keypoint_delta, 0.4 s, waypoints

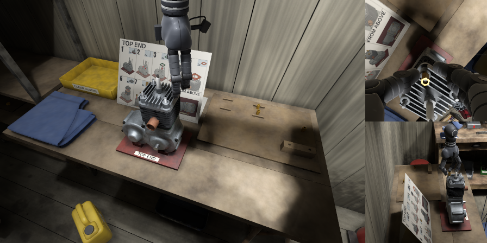R -17 306 447, 0 100 0, 22 0 -97, 32, tips 0 -21 177, 15 20 178, -15 48 182. Base. Camera 606, 0 74 68, 100 0 0

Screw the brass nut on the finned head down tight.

R498500501504500487498500513t500500499i500500500m500473496
